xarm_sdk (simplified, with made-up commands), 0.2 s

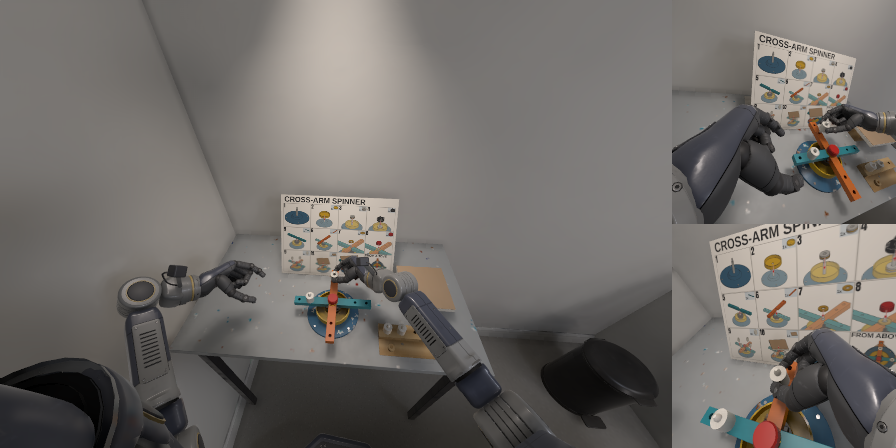R 554 87 107, -8 75 -65, 100 9 -2, 9, tips 16 31 124, 17 64 125, 7 45 63, -10 42 56, -22 41 51. L 425 283 193, 8 -80 -59, -100 -10 0, 41, tips 15 -8 125, 15 -85 126, 6 -43 74, -10 -41 66, -21 -39 60. Base. Camera 117 15 710, 75 12 -65, 16 -99 0
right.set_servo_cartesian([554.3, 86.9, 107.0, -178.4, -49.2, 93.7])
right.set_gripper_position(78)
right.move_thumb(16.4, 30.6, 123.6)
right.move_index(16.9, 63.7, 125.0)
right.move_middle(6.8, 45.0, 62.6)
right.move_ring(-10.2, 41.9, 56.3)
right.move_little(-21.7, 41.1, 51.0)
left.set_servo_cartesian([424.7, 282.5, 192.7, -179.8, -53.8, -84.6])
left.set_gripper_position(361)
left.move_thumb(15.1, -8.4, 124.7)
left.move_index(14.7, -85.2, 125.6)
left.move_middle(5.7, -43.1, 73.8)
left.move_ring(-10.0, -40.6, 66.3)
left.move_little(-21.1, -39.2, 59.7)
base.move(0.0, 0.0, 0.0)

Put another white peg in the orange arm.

right.set_servo_cartesian([554.4, 87.3, 104.1, -178.4, -48.6, 93.7])
right.set_gripper_position(0)
right.move_thumb(19.4, 58.6, 112.2)
right.move_index(20.3, 35.1, 112.3)
right.move_middle(6.8, 45.1, 62.6)
right.move_ring(-10.4, 42.1, 56.2)
right.move_little(-21.1, 40.7, 51.2)
left.set_servo_cartesian([424.8, 282.4, 192.7, -179.8, -53.8, -84.6])
left.move_thumb(15.0, -8.5, 124.7)
left.move_index(14.7, -85.4, 125.6)
left.move_ring(-10.1, -40.3, 65.9)
left.move_little(-20.8, -39.2, 59.8)
base.move(0.0, -0.1, 0.0)
